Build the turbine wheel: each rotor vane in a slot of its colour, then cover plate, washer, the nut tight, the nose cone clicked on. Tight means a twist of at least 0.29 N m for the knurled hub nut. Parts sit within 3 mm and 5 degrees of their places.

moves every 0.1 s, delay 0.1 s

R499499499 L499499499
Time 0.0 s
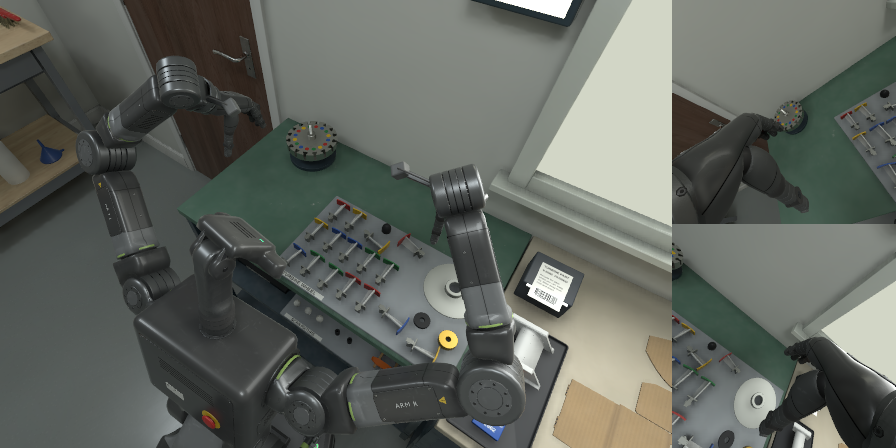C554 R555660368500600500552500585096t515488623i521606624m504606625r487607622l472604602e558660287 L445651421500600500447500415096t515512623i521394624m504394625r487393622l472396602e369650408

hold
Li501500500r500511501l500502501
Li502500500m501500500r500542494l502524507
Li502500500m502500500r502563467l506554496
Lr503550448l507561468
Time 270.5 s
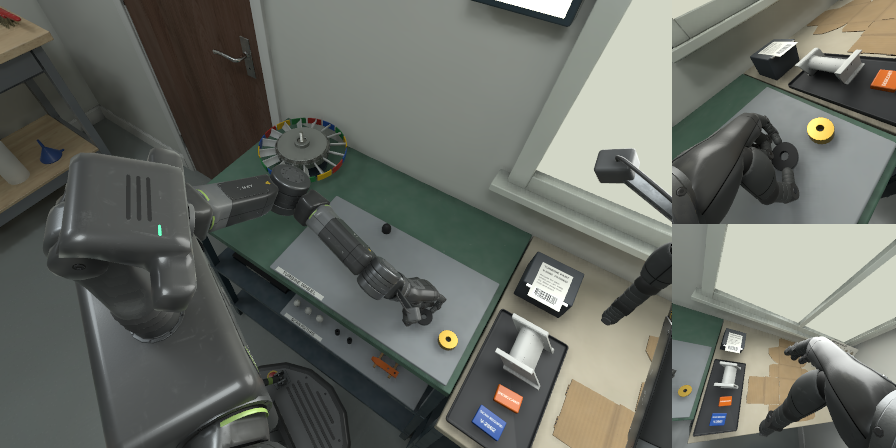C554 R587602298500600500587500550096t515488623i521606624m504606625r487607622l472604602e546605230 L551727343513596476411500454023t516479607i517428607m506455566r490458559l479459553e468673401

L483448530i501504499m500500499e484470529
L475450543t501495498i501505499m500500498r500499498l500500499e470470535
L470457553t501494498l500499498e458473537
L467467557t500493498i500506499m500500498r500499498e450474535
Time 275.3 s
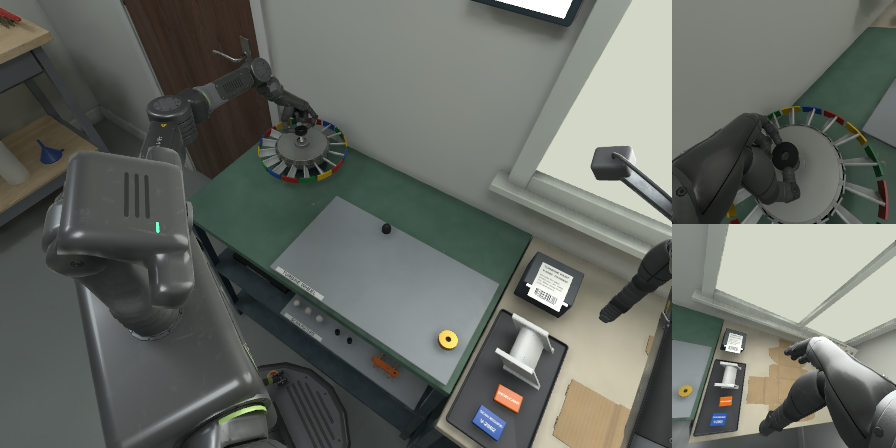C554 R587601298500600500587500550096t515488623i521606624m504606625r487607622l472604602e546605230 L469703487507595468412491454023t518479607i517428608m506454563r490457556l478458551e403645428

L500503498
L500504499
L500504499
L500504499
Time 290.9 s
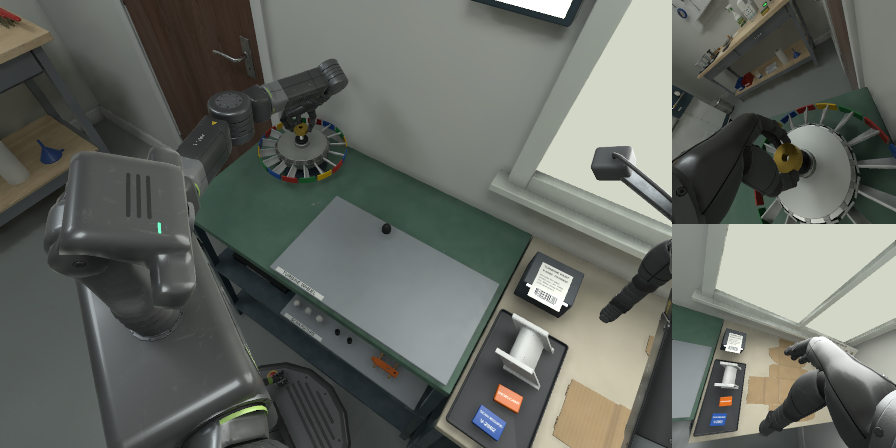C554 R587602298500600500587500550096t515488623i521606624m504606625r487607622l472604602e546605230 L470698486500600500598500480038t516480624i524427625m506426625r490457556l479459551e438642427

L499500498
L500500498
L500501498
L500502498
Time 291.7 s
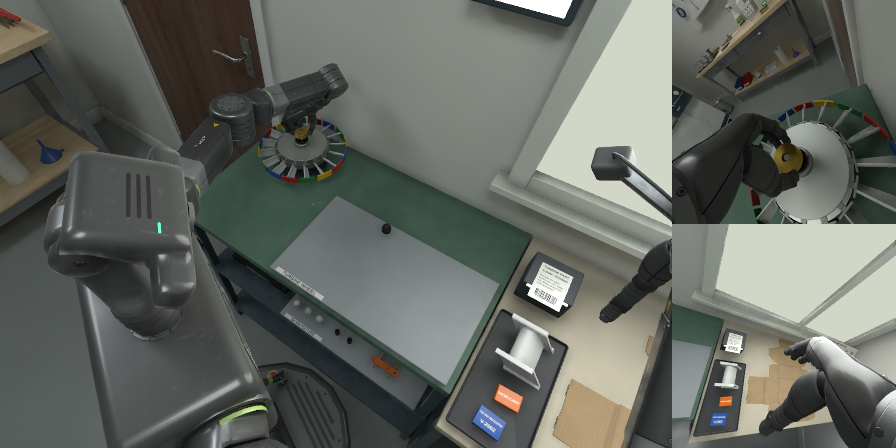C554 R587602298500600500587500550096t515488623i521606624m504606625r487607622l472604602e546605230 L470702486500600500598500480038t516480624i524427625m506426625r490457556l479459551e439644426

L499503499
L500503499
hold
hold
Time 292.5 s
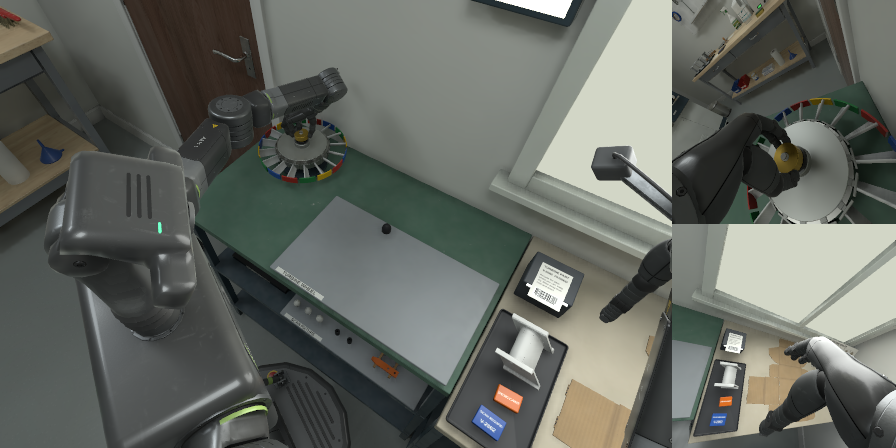C554 R587602298500600500587500550096t515488623i521606624m504606625r487607622l472604602e546605230 L470704486500600500597500474038t516479624i524426625m506426625r490457556l479459551e438645427

L499498499500543500500t499487497m500508498e453492508
L499498498500549499500t499488497m501507498
L499498498500551499500t500488498i500506499
L499498498500552500500
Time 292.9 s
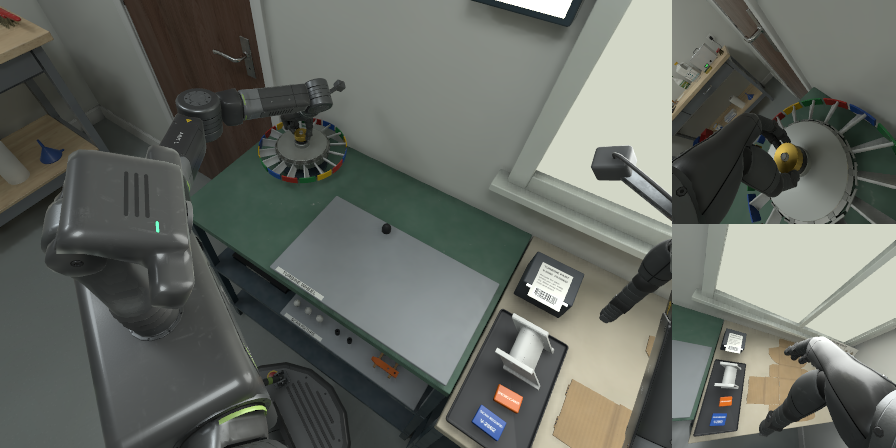C554 R587601298500600500587500550096t515488623i521606624m504606625r487607622l472604602e546604230 L470704486500600500564500423039t516480624i524426625m506426625r490457556l479459551e420642429

L500498498500552500500
L500498498500552499500
L500498498500552499500
L500498498500548499500
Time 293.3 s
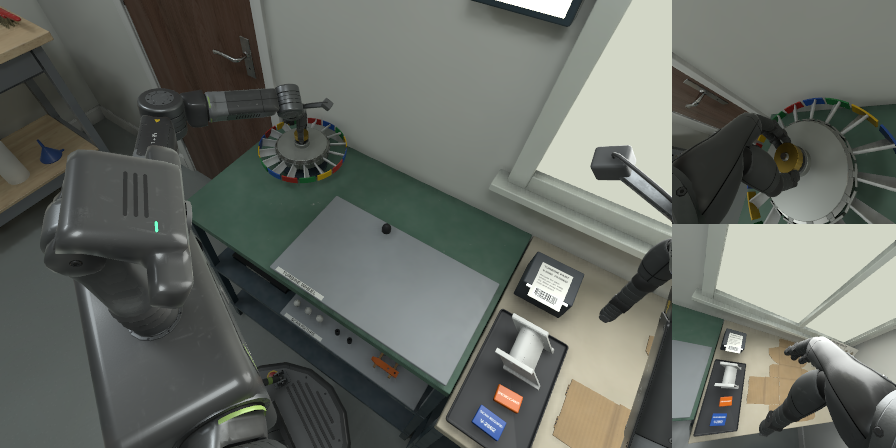C554 R587601298500600500587500550096t515488623i521606624m504606625r487607622l472604602e546605230 L470704486499600500493500400039t516480624i524426625m506426625r490457556l479459551e400640427

L500498498500543499500
L500498498500539500500
L500498499500536500500
L500498499499534499500
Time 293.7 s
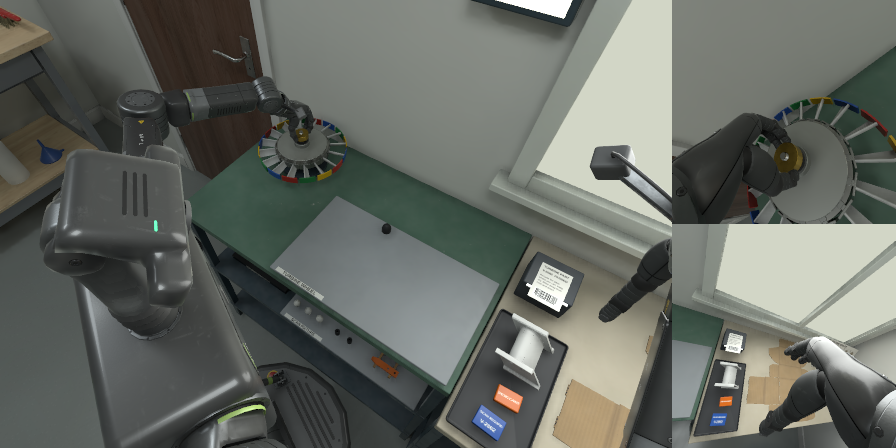C554 R587601299500600500587500550096t515488623i521606624m504606625r487607622l472604602e546605230 L469704486499600500436499423039t516479624i524426625m506425625r490457556l479459551e390639425

L499498499499533499500
L499498499500534499500
L500498499500535500500e516501505
L500498499500537500500
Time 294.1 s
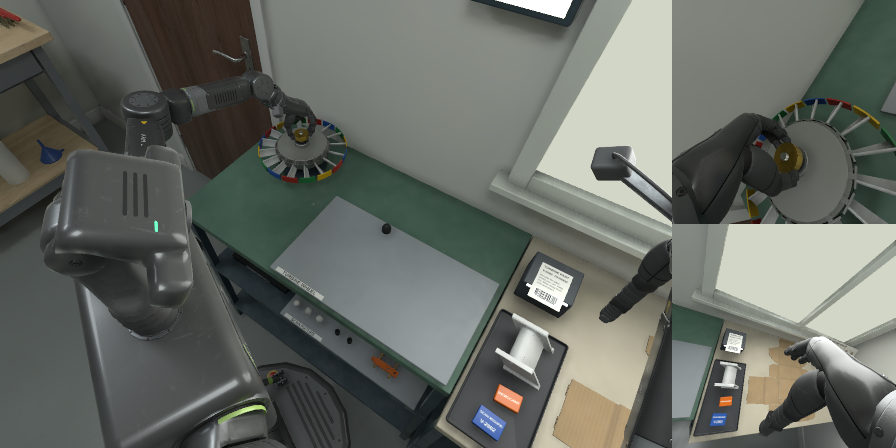C554 R587601298500600500587500550096t515488623i521606624m504606625r487607622l472604602e546605230 L469704486500600500407500462039t516479624i524426625m506425625r490457556l479459551e392640425

L500498499501540500500
L500498499500541499500
L500498498500532499500
L500498498500521500500t499489498
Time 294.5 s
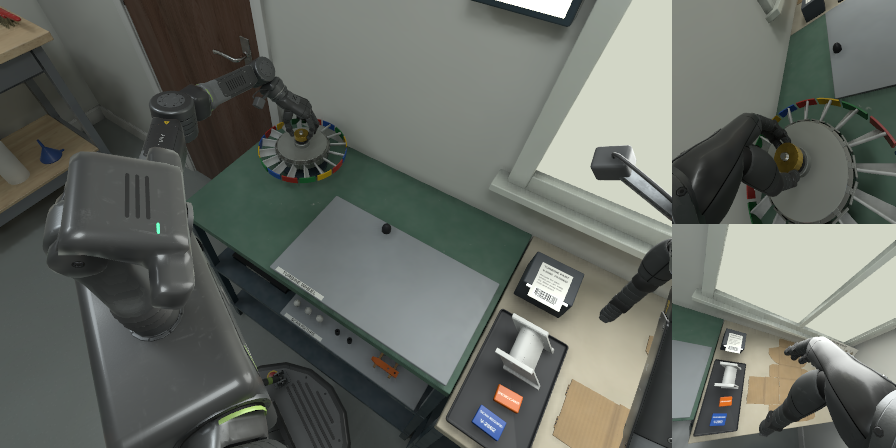C554 R587601298500600500587500550096t515488623i521606624m504606625r487607622l472604602e546605230 L469704486500600500401500517039t516480624i524426625m506426625r490457556l479459551e405643428

L500498498500510500500
Li499506499m500506499
Li499505499
hold
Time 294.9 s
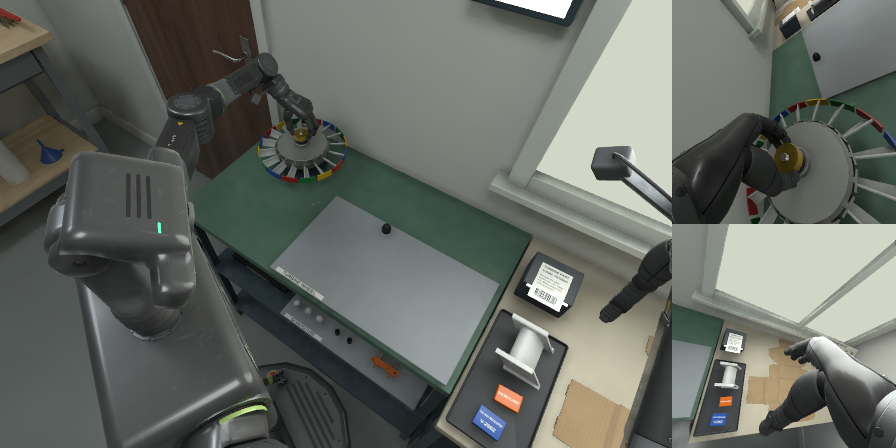C554 R587602298500600500587500550096t515488623i521606624m504606625r487607622l472604602e546605230 L469704486501600500405501530039t515480624i524427625m506426625r490457556l479459551e414645429

Lt500491499i499504500m500505499
L500498498501501501500t500497500i500501500m500502500
Lt500501500i500499500m500499500
L499499499500494500500t500501500m500498500
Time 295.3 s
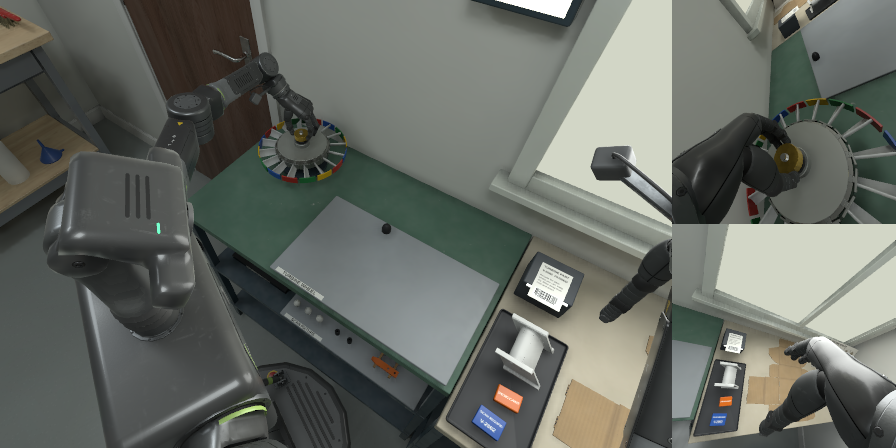C554 R587601298500600500587500550096t515488623i521606624m504606625r487607622l472604602e546605230 L470704486500600500405500530040t515481625i524426626m506426626r490457556l479459551e414644429

L499499499500485500500t500501500i500498500m500498500
L499499499500472500500t500502500i500497500m500497500
L499498498500462500500t500505500i500495500m500495500r500501501l500501501
L499498498501459499500t500504500r500501502l501502503
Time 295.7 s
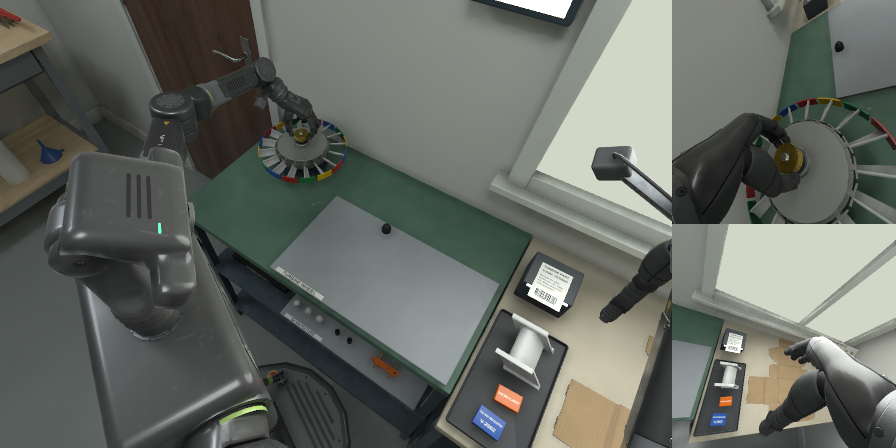C554 R587602298500600500587500550096t515488623i521606624m504606625r487607622l472604602e546605230 L469704486499600500400499502045t515484625i524423626m506423626r490457556l479459551e405643428

L500498498501462499500i500497500r500502506l500502505
L500498498500465499500r500501504
L501498498500465500500
L501499498500466500500r500502503l501500502
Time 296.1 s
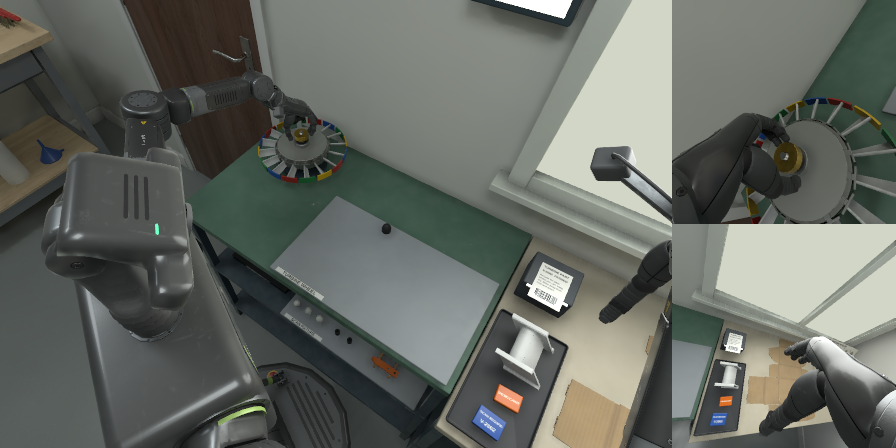C554 R587601298500600500587500550096t515488623i521606624m504606625r487607622l472604602e546605230 L469704486500600500414500449052t515487625i524420626m506419626r490459561l478461556e391640425

L501499499500466500500r500502503
L500498499500464500500r500501503
L501498500501460500500l500500502
L501498500501457500500r500499502
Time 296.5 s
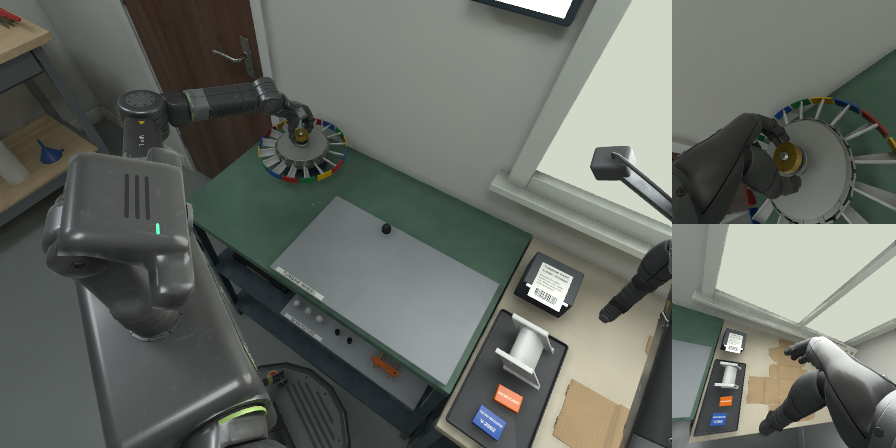C554 R587601298500600500587500550096t515488623i521606624m504606625r487607622l472604602e546605230 L469704486500600499450499414052t515487625i524420626m506419626r490461564l479461557e390640425

L501498500500453500500
L501498499500449500500l500500501
L500499499500448501500e544503508
L500499500500447501500
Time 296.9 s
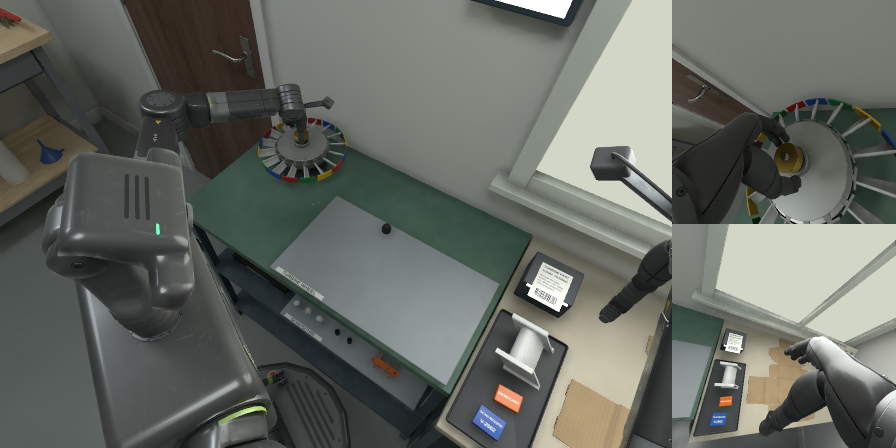C554 R587601298500600500587500550096t515488623i521606624m504606625r487607622l472604602e546605230 L470704486501600500517500401052t515487625i524420626m506419626r490460566l479461559e400641428

L500498500500447501500
L500500498500447501500
L500500498499448501500
L499499498499453501500t500496500i500504500m500505500
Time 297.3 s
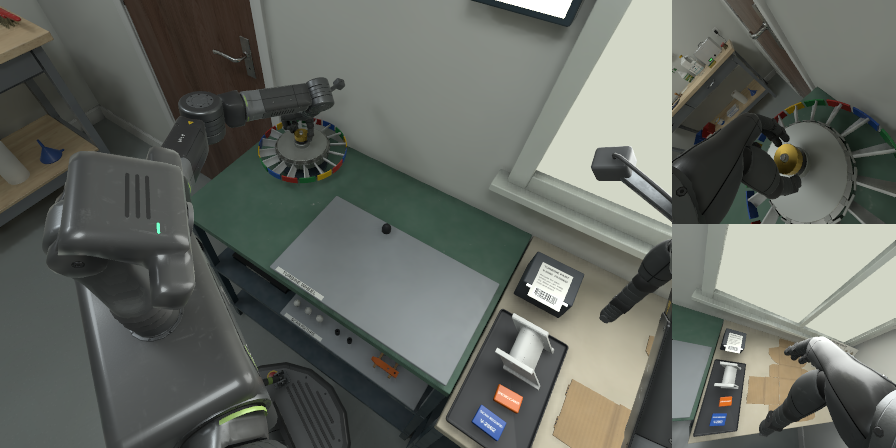C554 R587602298500600500587500550096t515488623i521606624m504606625r487607622l472604602e546605230 L470704486500600501580500441052t515487625i524420626m506419626r490460566l479461560e421644429

L499499497499467500500t500495500i500505500m500506500
L499499497500481500500t500495500i500505500m500506500
Lt500495500i500505500m500505500
Lt500496500m500501500
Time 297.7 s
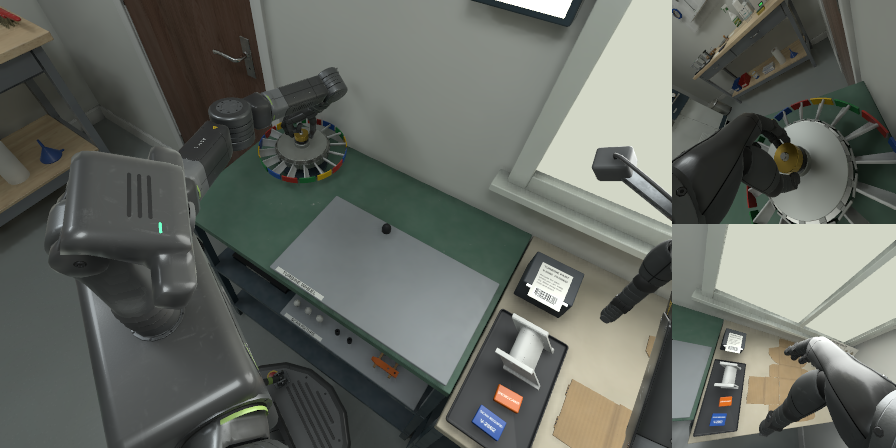C554 R587602298500600500587500550096t515488623i521606624m504606625r487607622l472604602e546605230 L470704486500600500598500479043t515482625i524425626m506424626r490460566l479461560e438646426

L500498499500500500500t500495499m500504499
L501499499500501500500t501488498i499505499m500507498r500500497l501500498
L500499498500507500500t501484496i499508498m500509497e492496503
L500498498500517500500t501487497i499507498r500500497l501500497
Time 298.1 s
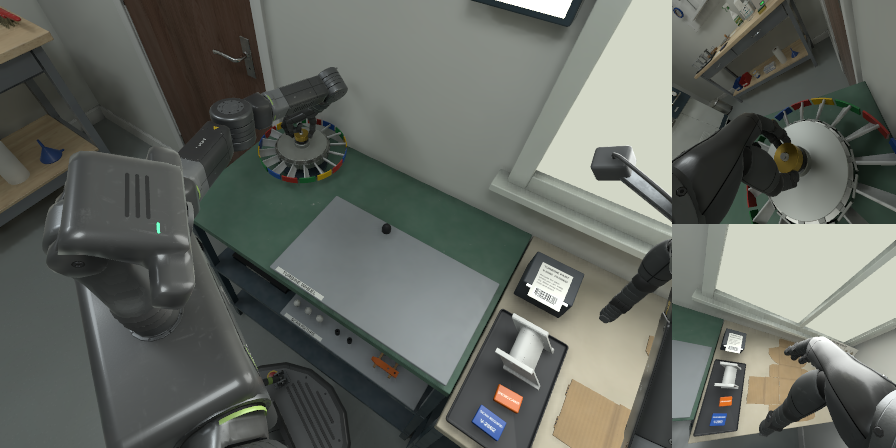C554 R587601298500600500587500550096t515488623i521606624m504606625r487607622l472604602e546605230 L470704486500600500597500478039t515480624i524426626m506425626r490460564l479461558e439646426

L500498499500532500500t500486497i499509498m500510497r500500497l501500497
L499498499500544500500
L499498498500549500500i499509499r500500497l500500498
L500498498500551500500r500500497l500500498
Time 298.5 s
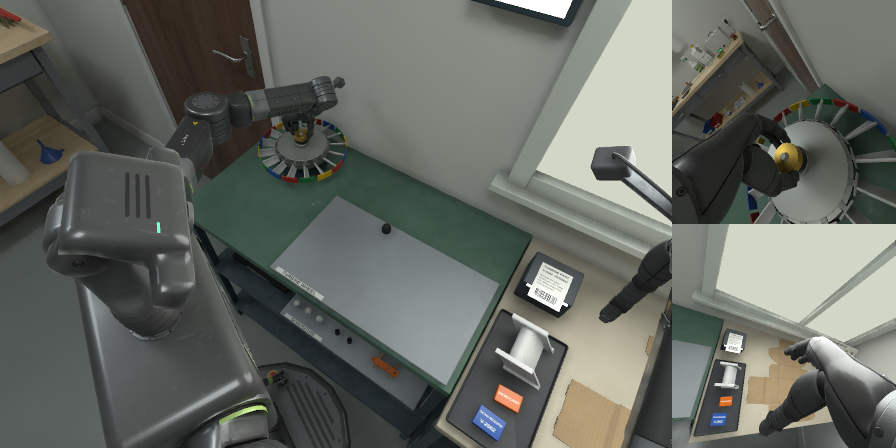C554 R587601298500600500587500550096t515488623i521606624m504606625r487607622l472604602e546605230 L470704486499600500574500433038t516480624i524426625m506426625r491460561l480461555e424644429

L500498498500552499500e449490498
L500498498500552499500t499487498r499499498l500499498
L500498498500552499500i499507499m500508498
L500498498500550500500t499488498r499499498
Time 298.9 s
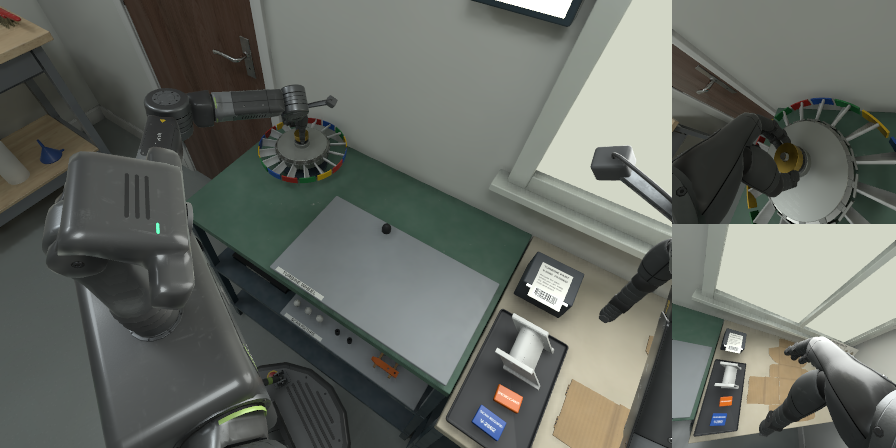C554 R587601298500600500587500550096t515488623i521606624m504606625r487607622l472604602e546605230 L470704486499600500508500400038t515480624i524427625m507426625r490460558l479460553e403641428

L499498498500546500500r500499499l500499499
L499499498499542499500t500489498m500508498
L499499498499538499500t500490498i500507499m500507498r500498499l500499499
L499499498500535500500t500491498i500506499l500499499
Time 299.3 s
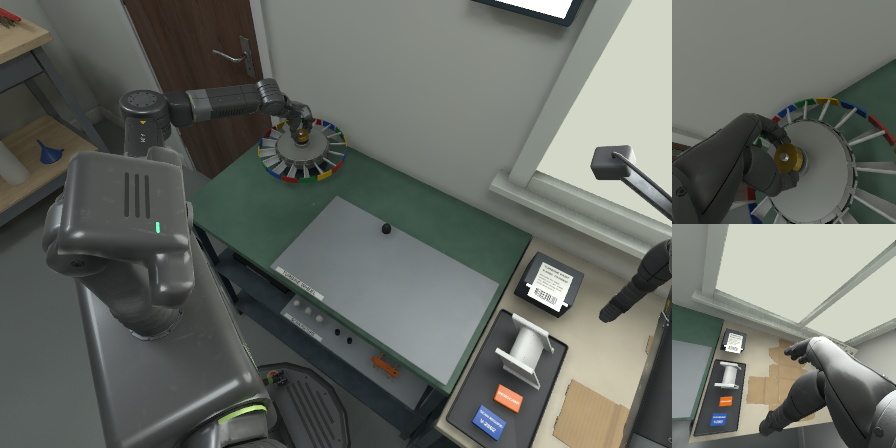C554 R587601298500600500587500550096t515488623i521606624m504606625r487607622l472604602e546605230 L470704486500600500444500417039t515480624i524426626m507426626r490459557l478459552e391640425

L499499498500534500500
L499499498499534500500
L499499499499534500500t501490498i499507499m500508498
L499498499499534500500t501489498
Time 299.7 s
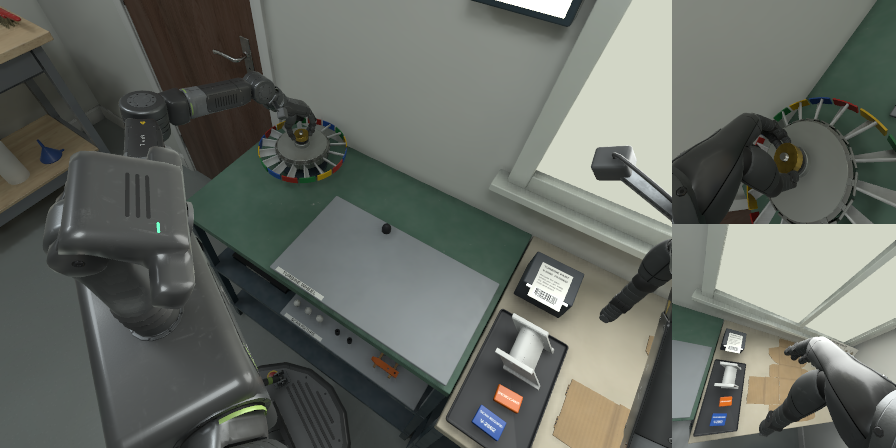C554 R587602298500600500587500550096t515488623i521606624m504606625r487607622l472604602e546605230 L470704486499600501411500454039t515480624i524426626m507426626r490457556l478458551e391640425

L499498498499536499500t501488498
L499498498499540499500t500488498e536507508
L499498499500540500500
L500498498500530500500
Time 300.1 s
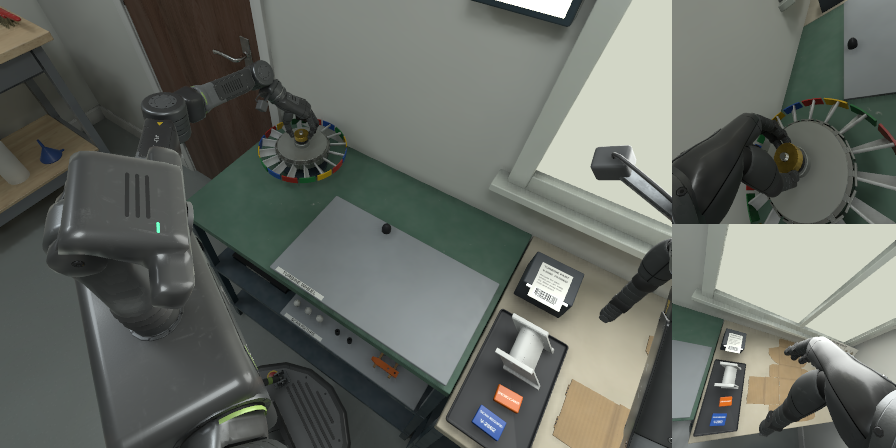C554 R587601299500600500587500550096t515488623i521606624m504606625r487607622l472604602e546605230 L469704486500600500400500507039t515480624i524426626m507426626r490457556l478458551e401643427

L500498498500518500500
L499498498500509500500
Lt500489498
Lt500490498
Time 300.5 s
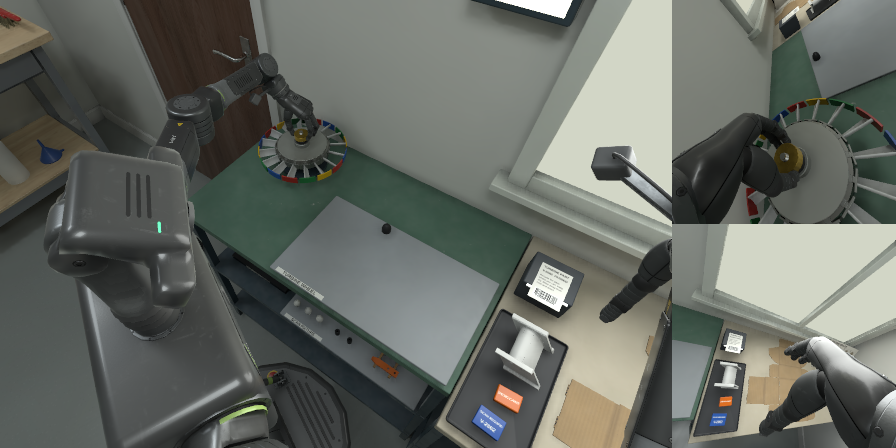C554 R587602298500600500587500550096t515488623i521606624m504606625r487607622l472604602e546605230 L469704486501600500405501530039t515480624i524427626m507426626r490457556l478458551e414645429

Li499506499
Lt500493499i500504499m500504499
Lt500498500i500501500m500501500
L499498499500499501500t500501500i500499500m500499500
L499498499501493501500t500501500i500498500m500499500
L500499499501483500500t500502500i500498500m500498500
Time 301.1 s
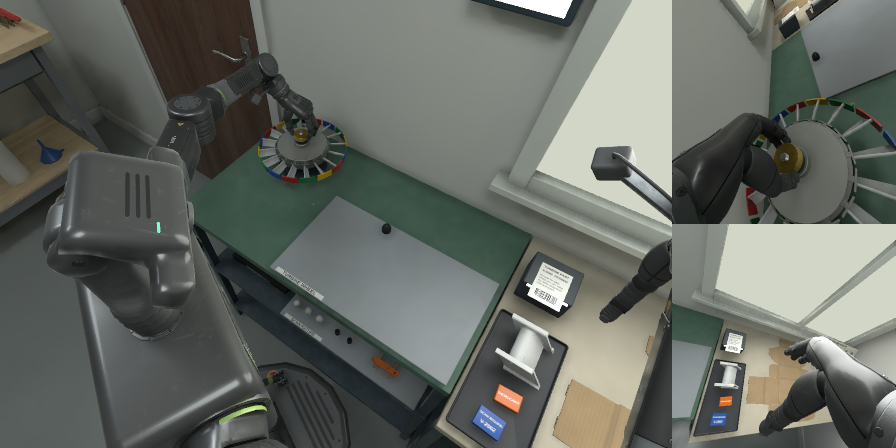C554 R587601298500600500587500550096t515488623i521606624m504606625r487607622l472604602e546605230 L469704486500600500404500529042t515482624i524426626m507425626r490457556l478458551e414645429

L499499498500469500500t500502500i500497500m500497500
L499498498500460500500t500505500i500494500m500495500r500501502l500501501
L500497498500460499500t500504500i500496500r500503503l501503503
L501498498501463499500r500502506l500501504
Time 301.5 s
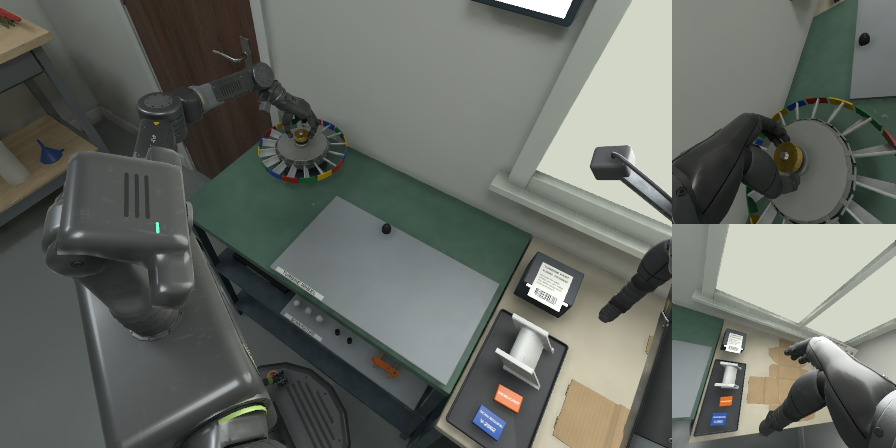C554 R587601298500600500587500550096t515488623i521606624m504606625r487607622l472604602e546605230 L469704486499600500401499483050t515485624i524421626m507420626r490458557l478459552e399643427

L501499498501465500500m500500499r500501504l500501503
L501498498500466500500i499500500r500500503l500499504
L501498498500466499500r500500502
L500498499500466499500r500500502
